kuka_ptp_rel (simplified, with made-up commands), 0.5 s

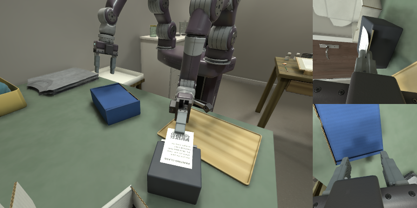R joints -11 32 4 102 5 27 -81, 527 -89 156, 26 9 -96, 97 -6 25, 60. L joints 9 18 75 82 29 -73 -92, 494 364 89, 77 59 -23, -18 -14 -97, 0. Torso joints 660. Base. Camera 760 575 379, -55 -66 -52, -78 63 2

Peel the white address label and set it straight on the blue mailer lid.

R: PTP_REL {A1 -0.05, A2 0.31, A3 -0.05, A4 -0.33, A5 -0.09, A6 0.14, A7 0.13}
L: PTP_REL {A1 -5.54, A2 -11.75, A3 1.76, A4 12.13, A5 5.09, A6 -5.17, A7 0.69}
L: GRIP(0.0)
